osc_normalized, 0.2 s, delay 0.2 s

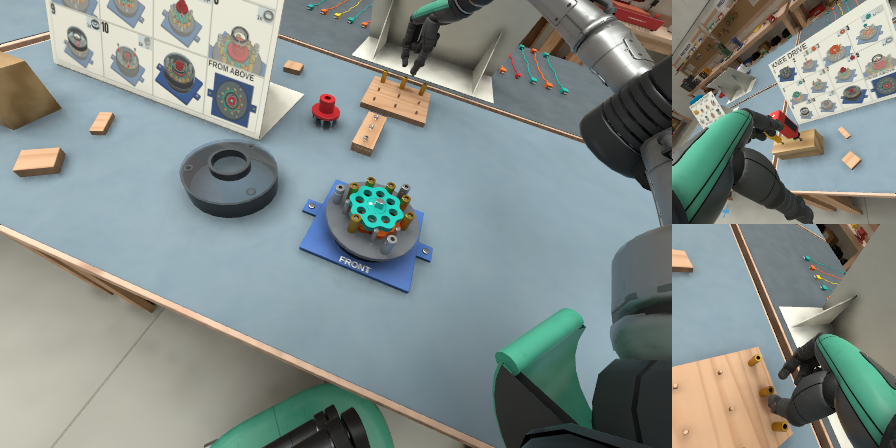R 722 -493 867, 0 0 -100, 100 -5 0, 12, tips 15 28 125, 16 65 126, 6 44 74, -10 40 66, -21 39 60. L 530 256 1114, 17 -6 -98, -92 34 -18, 96, tips 15 12 123, 21 -106 124, 4 -106 125, -13 -107 122, -28 -104 102. Base. Head -26 35. Camera 235 -39 1084, 47 -36 -80, -41 -90 16

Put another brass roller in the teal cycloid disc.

[0.003, 0.000, -0.035, 0.000, 0.000, 0.000, 0.75, 0.000, 0.000, 0.000, 0.000, 0.000, 0.000, 0.000, 0.000, 0.000, 0.000, 0.000, 0.000, 0.000, 0.000, 0.000, 0.000, 0.000, 0.000, 0.000, 0.000, 0.000, -1.00, 0.000, 0.000, 0.000, 0.000, 0.000, 0.000, 0.000, 0.000, 0.000, 0.000, 0.000, 0.000, 0.000, 0.000, 0.000, 0.000, 0.000, 0.000, 0.000, 0.000]
